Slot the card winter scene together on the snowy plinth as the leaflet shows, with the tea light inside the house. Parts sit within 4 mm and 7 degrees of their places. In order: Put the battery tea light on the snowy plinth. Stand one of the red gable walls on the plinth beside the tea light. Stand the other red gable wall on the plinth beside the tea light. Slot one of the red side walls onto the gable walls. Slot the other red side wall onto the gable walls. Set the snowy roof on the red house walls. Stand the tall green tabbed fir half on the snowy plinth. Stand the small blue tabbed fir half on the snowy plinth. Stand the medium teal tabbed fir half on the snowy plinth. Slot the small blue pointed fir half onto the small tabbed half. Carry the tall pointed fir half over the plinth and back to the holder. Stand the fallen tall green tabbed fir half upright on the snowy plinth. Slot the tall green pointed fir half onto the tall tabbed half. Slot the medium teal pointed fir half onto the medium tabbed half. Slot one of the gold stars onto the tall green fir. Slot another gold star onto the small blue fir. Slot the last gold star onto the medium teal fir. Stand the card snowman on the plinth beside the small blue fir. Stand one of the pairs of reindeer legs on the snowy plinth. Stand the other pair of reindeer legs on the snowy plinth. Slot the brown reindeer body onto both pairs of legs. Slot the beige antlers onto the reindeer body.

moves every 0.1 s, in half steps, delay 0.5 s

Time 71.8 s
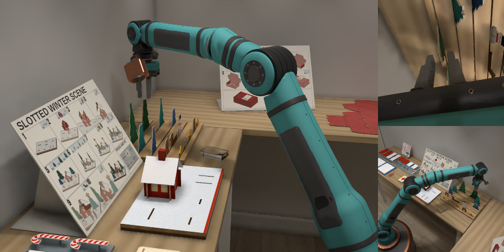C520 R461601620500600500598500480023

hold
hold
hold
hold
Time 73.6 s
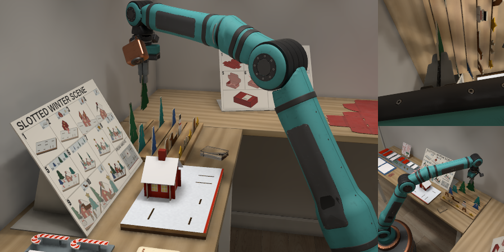C520 R463580605499600500598501479003

R515482354498498499500
R515486354
R515486354
R515486354
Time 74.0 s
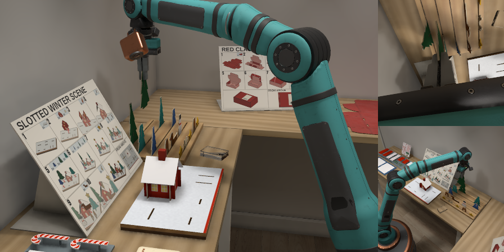C520 R465573582501600500598499479003

R515486354498500499500
R515486354
R515488354
R515486354
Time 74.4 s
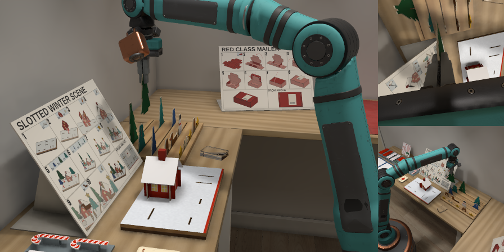C520 R468571558501600500598499480003

R515488354498500499500
R515490354
R515496354
R515502354498500499500
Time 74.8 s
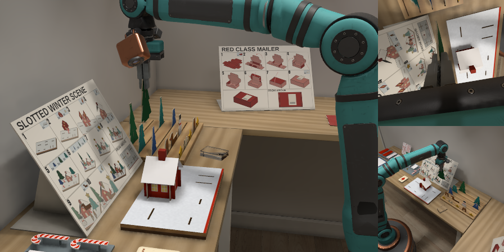C520 R471569534502600500598498480003

R516512356
R517528359
R516544365498500499500
R513568378
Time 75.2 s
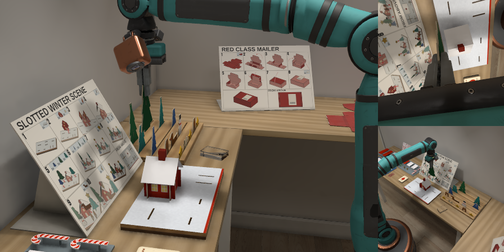C520 R473568510502600500598498480003

R510590396
R507614429
R505626457
R503622481
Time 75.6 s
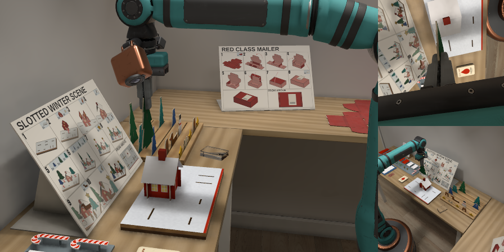C520 R476569489503600500598497480003

R504604493
R504566497
R503532499
hold
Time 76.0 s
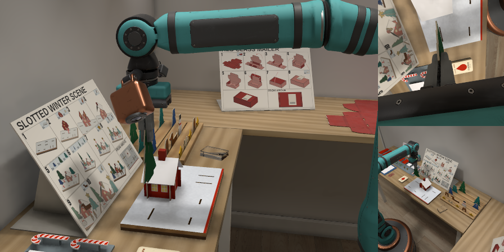C520 R478583471504600500598497480003

hold
hold
hold
R502498501
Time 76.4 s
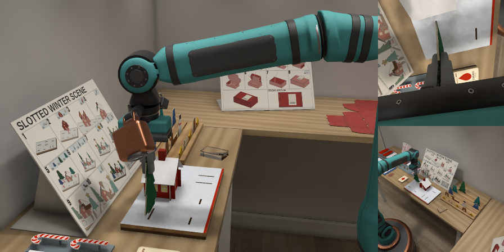C520 R478602468504600500598496480003

R503498504
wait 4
R502506501
R502512501
R502516501501500498500
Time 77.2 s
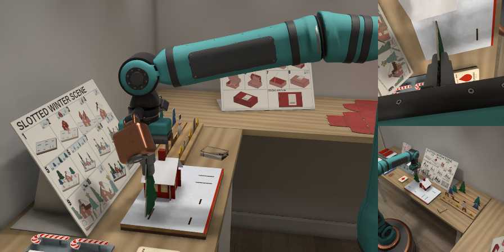C520 R478603468503600499598497480003

R502512501
R500508500
R497502501
R495500502
R495502502
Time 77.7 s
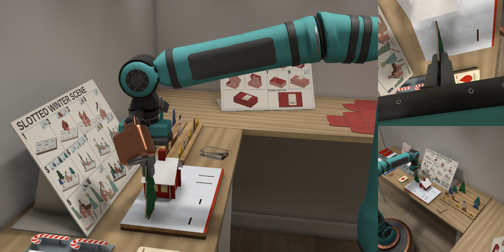C520 R478604469503600499598497480003

R500504500500500504500
R508506498501500507500
R513506498502500510500
R510508498
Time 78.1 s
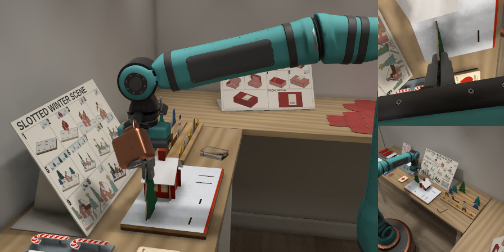C520 R478606469505600500598495480003

R507506499
hold
hold
hold
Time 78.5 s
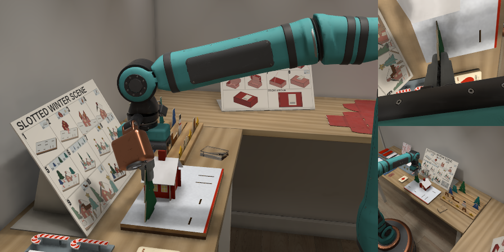C520 R478607469503600500598497480003

hold
R502500501500500500510
R502500501500500500505
hold
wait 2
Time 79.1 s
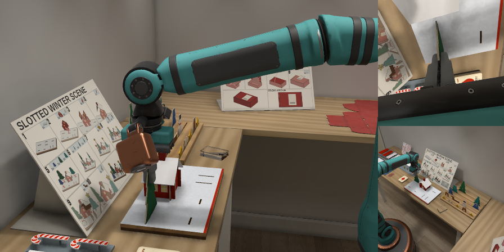C520 R478608468501600500598499480003

hold
hold
R504470502500500500517
R503444511
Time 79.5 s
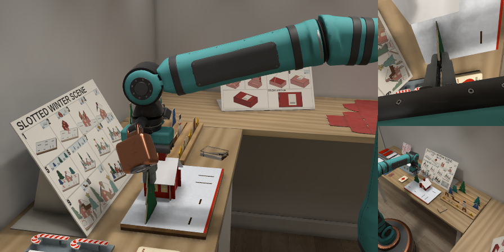C520 R478608469501600500598499480005

R505418537
R507416567
R510432600
R512456622
R512480634
R511494640502500501500
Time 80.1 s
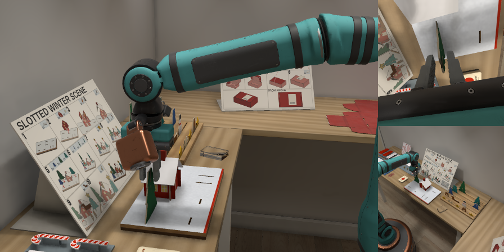C520 R478606469501600500598499480022

R511504640
R513508641
R511510640
R511510640
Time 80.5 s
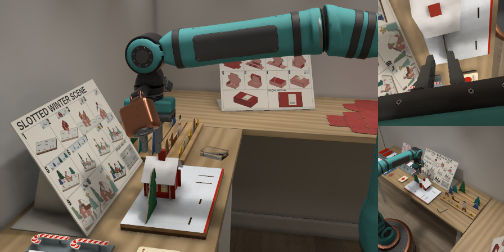C520 R479593483501600500598499480022

R511510640
R511508640
R513510641
R511510640
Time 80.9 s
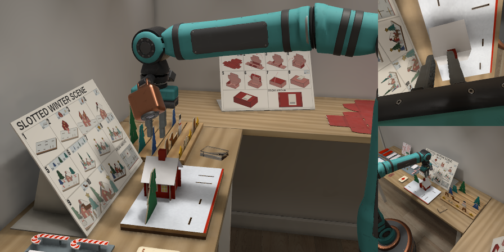C520 R480593503500600500598500480022

R511510640
R511510640
R511510640
R512510638
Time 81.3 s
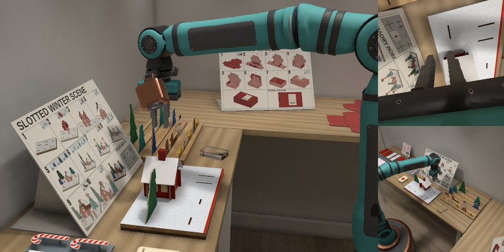C520 R482594526500600500598500480022

R510508637
R510510637
R510510637
R512510638
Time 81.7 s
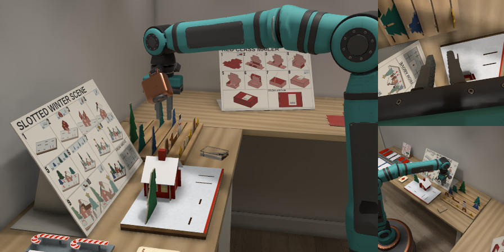C520 R483596549500600500598500480022

R512508638
R512508638
R510510637
R511512635
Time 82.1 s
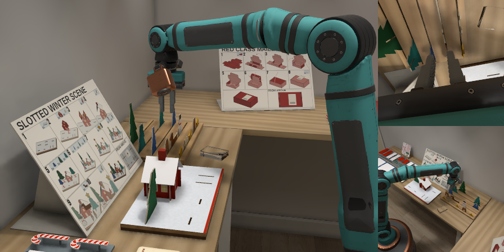C520 R484598572500600500598500480022

R510516634
R510522630
R509534609
R507542583
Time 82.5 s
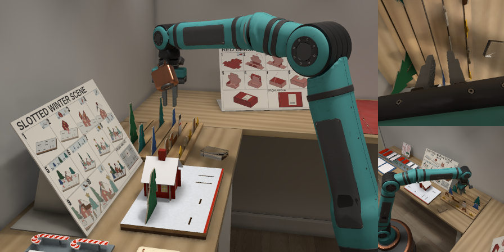C520 R486600596500600500598500480022

R504532548
R503516520
hold
hold
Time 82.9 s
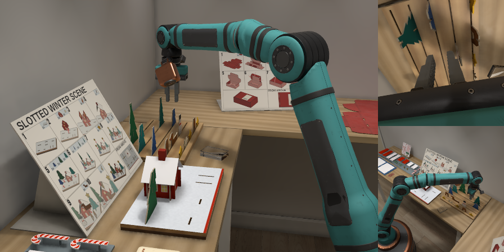C520 R487603622500600500598500480022

hold
hold
hold
hold
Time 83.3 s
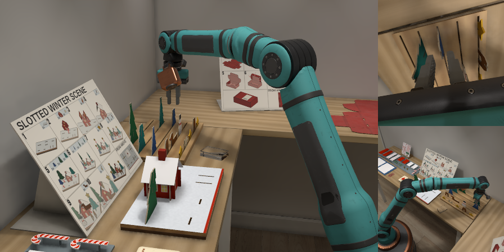C520 R487609633500600500598500480022

R500496496
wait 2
R500522496
R500548496499500502500
R499568497
R499566497
R499544497
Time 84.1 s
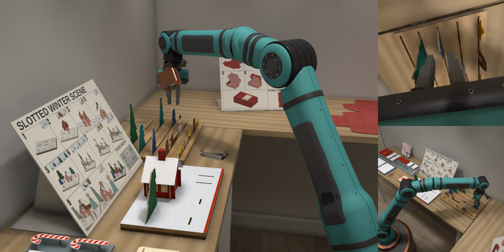C520 R487609633500600500598500480022

hold
hold
R501498498500500500478
hold
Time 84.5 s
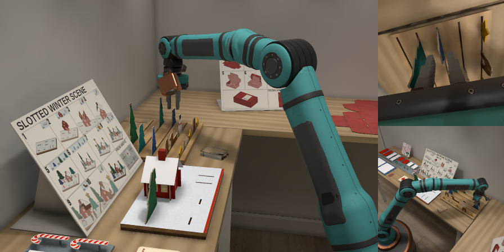C520 R487615633500600500598500480022

hold
hold
hold
hold
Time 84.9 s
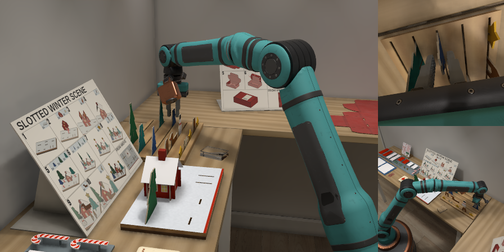C520 R487621633500600500598500480022

R502470496
R502438492
R502402476
R504384454
R505386428
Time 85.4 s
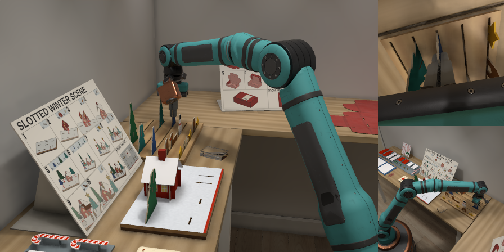C520 R487621633500600500598500480003

R508396404
R510418385
R510436371
R510454362499500497500
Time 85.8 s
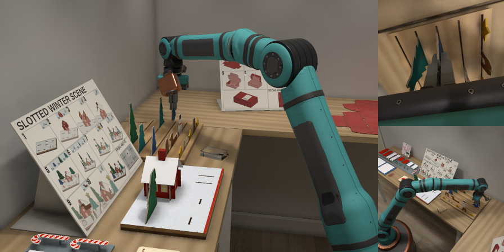C520 R487612631500600500598500480003

R510466358
R510476355
R510484355
R512488355
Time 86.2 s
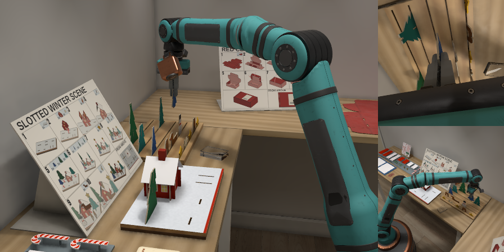C520 R488597618500600500598500480003

R512492355
R511492356
R510494355
R510494355498500499500
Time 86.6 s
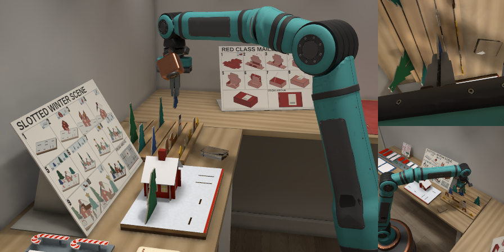C520 R490591596501600500598499480003

R511494354
R512494355
R512494355498500499500
R511494356
